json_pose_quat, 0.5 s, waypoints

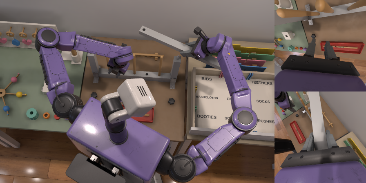R 600 -26 376, -2 67 -74, 100 2 0, 39. L 396 257 218, -11 26 -96, 10 -96 -27, 32. Base. Camera -165 -203 1648, 34 20 -92, 49 -87 -1
{"right": {"position": [0.600, -0.026, 0.376], "rotation": [0.256, -0.653, -0.668, -0.250], "gripper": 0.039}, "left": {"position": [0.396, 0.257, 0.218], "rotation": [0.134, -0.988, -0.055, 0.046], "gripper": 0.032}, "base": [0.000, 0.000, 0.000]}

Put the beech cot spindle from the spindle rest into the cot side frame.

{"right": {"position": [0.598, -0.027, 0.377], "rotation": [0.256, -0.653, -0.667, -0.250], "gripper": 0.020}, "left": {"position": [0.395, 0.257, 0.218], "rotation": [0.135, -0.988, -0.060, 0.047]}, "base": [0.030, -0.004, -0.265]}
